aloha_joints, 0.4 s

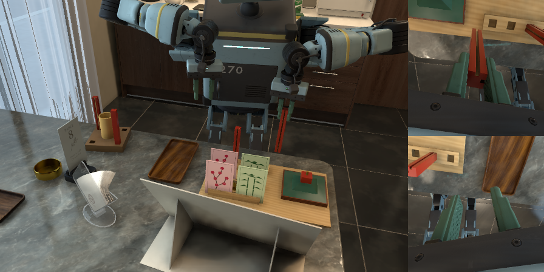R joints 148 38 -107 125 114 -79 69, 371 -138 293, -1 -1 -100, 22 -98 1, 38. L joints 138 39 -106 125 104 -79 68, 386 139 246, 1 -1 -100, -26 -97 1, 19. Torso joints 421. Base. Camera 1401 -51 783, -84 -7 -53, -10 100 3
[2.415, 0.676, -1.848, 2.190, 1.814, -1.370, 1.185, 0.18, 2.585, 0.655, -1.872, 2.186, 1.990, -1.386, 1.202, 0.34, 0.421, 0.000, 0.000, 0.000]

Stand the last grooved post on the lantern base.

[2.558, 0.878, -1.770, 2.189, 1.981, -1.553, 0.853, 0.00, 2.497, 0.349, -1.913, 2.104, 1.901, -1.220, 1.660, 0.34, 0.421, 0.000, 0.000, 0.000]
